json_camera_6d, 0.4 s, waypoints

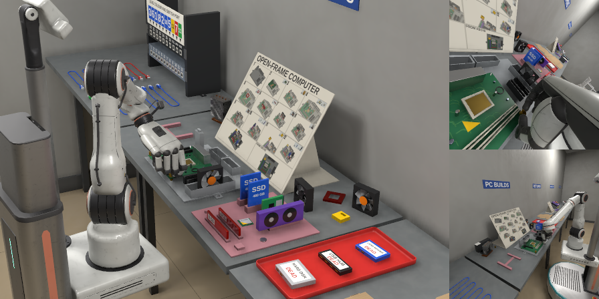R -179 91 2327, 5 92 39, 74 22 -63, 2, tips 24 49 154, 26 81 156, 9 63 99, -14 59 88, -31 58 80. Base. Camera 1888, 0 -91 -42
{"arm": {"position": [-0.179, 0.091, 2.327], "rotation": [0.667, -0.319, 0.674, 0.744, 0.222, -0.630], "gripper": 0.002, "thumb": [0.024, 0.049, 0.154], "index": [0.026, 0.081, 0.156], "middle": [0.009, 0.063, 0.099], "ring": [-0.014, 0.059, 0.088], "little": [-0.031, 0.058, 0.080]}, "base": [0.000, 0.000, 0.000]}

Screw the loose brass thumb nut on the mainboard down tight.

{"arm": {"position": [-0.178, 0.090, 2.328], "rotation": [0.667, -0.318, 0.674, 0.744, 0.222, -0.631], "gripper": 0.005, "thumb": [0.014, 0.048, 0.154], "index": [0.035, 0.082, 0.156], "middle": [0.009, 0.063, 0.098], "ring": [-0.014, 0.059, 0.087], "little": [-0.031, 0.058, 0.080]}, "base": [0.000, 0.000, 0.000]}
